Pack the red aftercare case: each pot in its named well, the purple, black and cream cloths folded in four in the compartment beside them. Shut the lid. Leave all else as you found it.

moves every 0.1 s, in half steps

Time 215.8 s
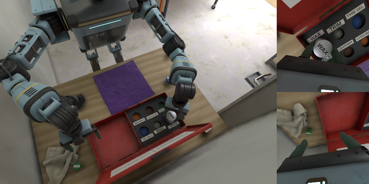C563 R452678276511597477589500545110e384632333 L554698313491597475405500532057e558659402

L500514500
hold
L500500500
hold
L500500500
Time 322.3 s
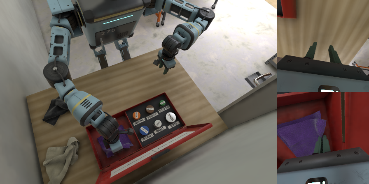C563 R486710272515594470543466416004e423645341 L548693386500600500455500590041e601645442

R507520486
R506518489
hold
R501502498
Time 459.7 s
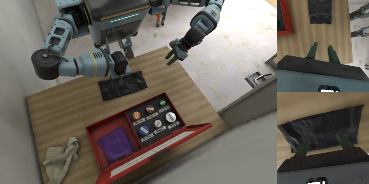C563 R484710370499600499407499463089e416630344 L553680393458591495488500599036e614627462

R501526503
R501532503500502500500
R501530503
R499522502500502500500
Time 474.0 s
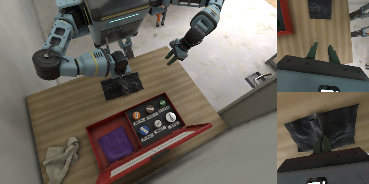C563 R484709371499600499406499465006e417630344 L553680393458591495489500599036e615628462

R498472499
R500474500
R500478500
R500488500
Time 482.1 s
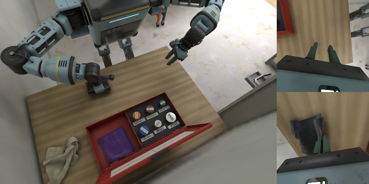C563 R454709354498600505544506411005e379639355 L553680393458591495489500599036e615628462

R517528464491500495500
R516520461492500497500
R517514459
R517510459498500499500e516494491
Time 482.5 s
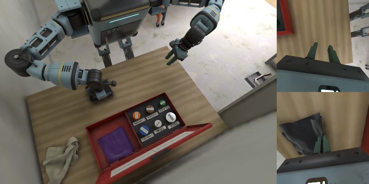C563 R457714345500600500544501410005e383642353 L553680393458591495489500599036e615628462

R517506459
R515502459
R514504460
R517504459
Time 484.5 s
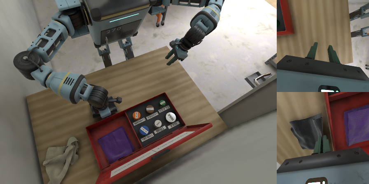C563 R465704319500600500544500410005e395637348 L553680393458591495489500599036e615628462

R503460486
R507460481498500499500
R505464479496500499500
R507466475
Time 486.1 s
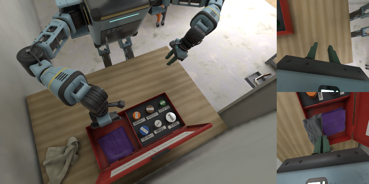C563 R473676298505599491544490411005e406627346 L553680393458591495489500599036e615628462

R511472476496500499500e519482500
R509480480494500498500
R505488487
R498504499
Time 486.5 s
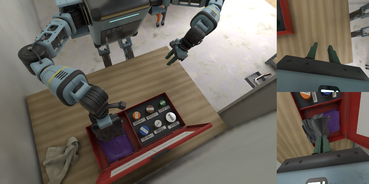C563 R474671294506599488544486411005e409624346 L553680393458591495489500599036e615628462

R495516509
R493522513
R493522513
R493520513
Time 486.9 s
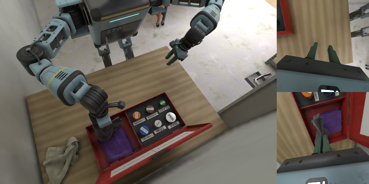C563 R473675296506599488544486411005e406626346 L553680393458591495489500599036e615628462

R494518511
R495510507
hold
R500500500
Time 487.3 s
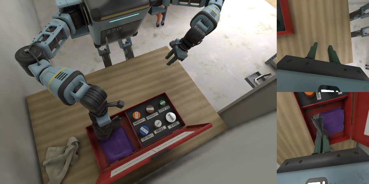C563 R472678298506599488544486411005e404627346 L553680393458591495489500599036e615628462

hold
hold
hold
hold
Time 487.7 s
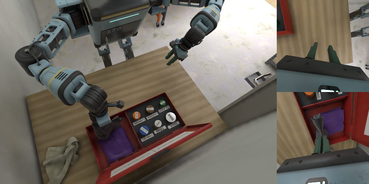C563 R472678298506599488544486411005e404627346 L553680393458591495489500599036e615628462

hold
hold
hold
hold
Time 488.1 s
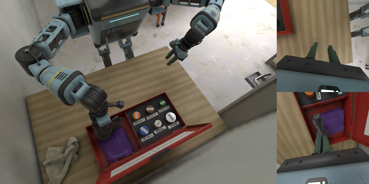C563 R472678298506599488544486411005e404627346 L553680393458591495489500599036e615628462

hold
hold
hold
hold
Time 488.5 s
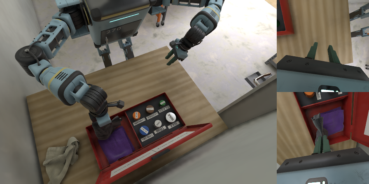C563 R472678298506599488544486411005e404627346 L553680393458591495489500599036e615628462

hold
hold
hold
hold
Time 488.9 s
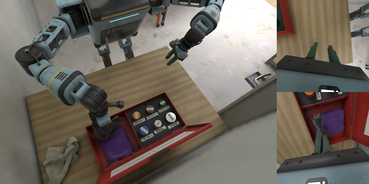C563 R472678298506599488544486411005e404627346 L553680393458591495489500599036e615628462

hold
hold
hold
hold
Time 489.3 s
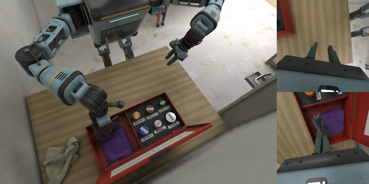C563 R472678298506599488544486411005e404627346 L553680393458591495489500599036e615628462

R500512500
R502524501
R504532495498500499500
R507534487497500497500
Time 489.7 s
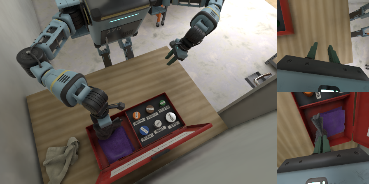C563 R473683297506599487544486411005e404629346 L553680393458591495489500599036e615628462

R511534481497500497500
R515532476494500498500
R516534474494500498500
R514534473495500496500
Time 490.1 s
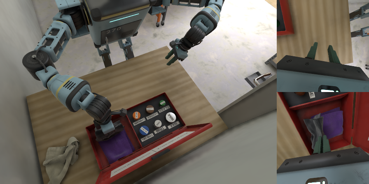C563 R476691292508598484544482412005e408633345 L553680393458591495489500599036e615628462

R514532471495500496500
R514532471494500498500
R516532472492500497500
R516530472491500495500
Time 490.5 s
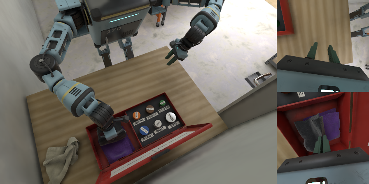C563 R479698285510597479543477413005e412637344 L553680393458591495489500599036e615628462

R514530471493500495500
R515530469493500495500
R515530469492500497500
R517530470492500497500
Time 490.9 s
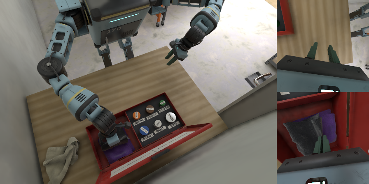C563 R482704279513596475543472414005e417641344 L553680393458591495489500599036e615628462

R516528472493500495500
R516526472493500495500
R514522473492500497500
R513518475
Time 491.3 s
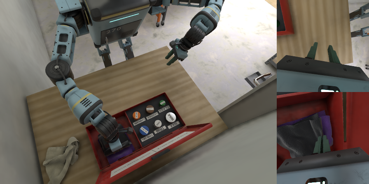C563 R485710273515594470542467416005e423645344 L553680393458591495489500599036e615628462

R512514477
R509512480498500499500
R506508489
hold
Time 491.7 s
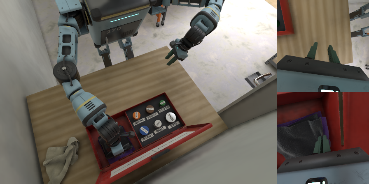C563 R487712269515594469542466416005e430647344 L553680393458591495489500599036e615628462

hold
hold
R500500500500500500516
R500496500
R500486500
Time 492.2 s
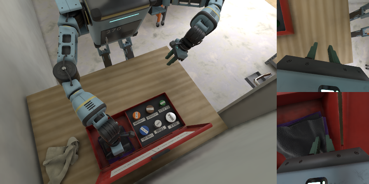C563 R487711269515594469542466416021e430647344 L553680393458591495489500599036e615628462

R497476501
R497470503
R497466503
R499464504
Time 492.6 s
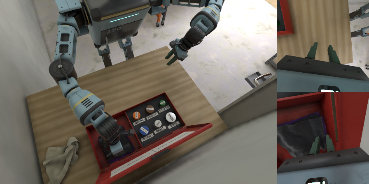C563 R486704270515594469542466416021e427644344 L553680393458591495489500599036e615628462

R496464505
R493464508502500501500
R487462512503500503507
R475460523505500510500e477466500
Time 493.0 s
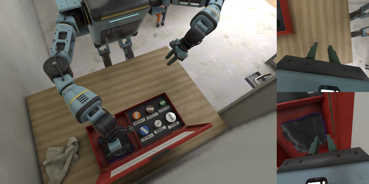C563 R484696272513595471543468415028e424640344 L553680393458591495489500599036e615628462

R464454530507502515506
R458452534509502516500
R458452536509500516505
R458452534509500516500
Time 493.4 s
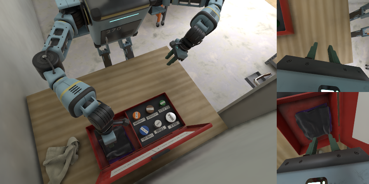C563 R475685280502597477545478414038e418632344 L553680393458591495489500599036e615628462

R461454533508502513500
R469464527507502511500
R479476518506500508500
R488488509
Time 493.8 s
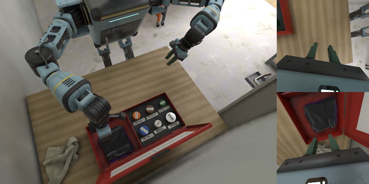C563 R470679285495598481546485412038e414627345 L553680393458591495489500599036e615628462

R497496501501500503503
R500500500
hold
hold
hold
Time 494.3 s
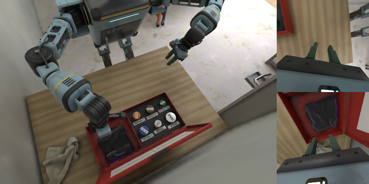C563 R469678285494598482546486412041e414627345 L553680393458591495489500599036e615628462

R487502495500504500500
R471502492502508501500
R452504487503512503500
R436506484505516504500
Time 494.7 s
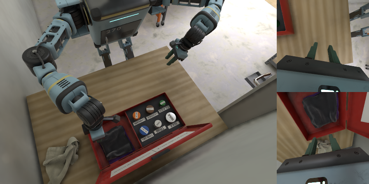C563 R461679283491598484540488409041e411627345 L553680393458591495489500599036e615628462

R423506479507520505500
R415506476506522506500
R413508477506524506500
R413508477506524506500
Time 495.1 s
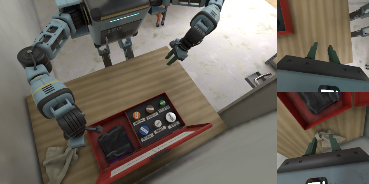C563 R443680279485598491524495403041e406628346 L553680393458591495489500599036e615628462

R413510477506524506500
R416512479504524506500
R424518481504522506500
R433524485505518504500
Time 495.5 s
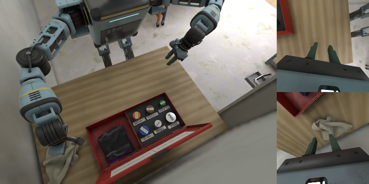C563 R425684275480598498507499400041e403630346 L553680393458591495489500599036e615628462

R447528488
R455530488499502502497
R463534491499500502500
R466538494
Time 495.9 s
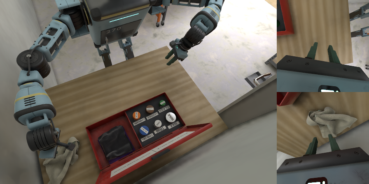C563 R415691273479598499504500400038e401634346 L553680393458591495489500599036e615628462

R469542493
R469542493
R468542495
R470540496
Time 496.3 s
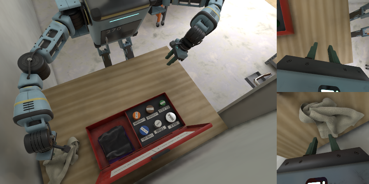C563 R408700272479598499504500400038e399638347 L553680393458591495489500599036e615628462

R474534495
R480526495
R490514499
hold
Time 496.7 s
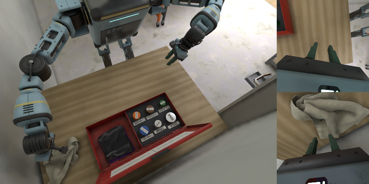C563 R405704272479598499505500400038e399641347 L553680393458591495489500599036e615628462

hold
R500500500
hold
R496506499
R492518497499498502500
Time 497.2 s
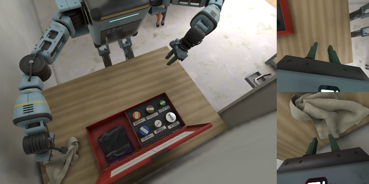C563 R404705272479598499505500400038e399641347 L553680393458591495489500599036e615628462

R487530493499496502500
R482540491501494504500
R480542491501494504500
R483536494
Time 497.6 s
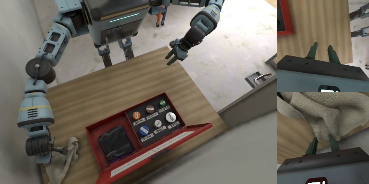C563 R400714270477597498509500400038e402646346 L553680393458591495489500599036e615628462

R489524496499498502500
R496516499
R498512499
R500512500
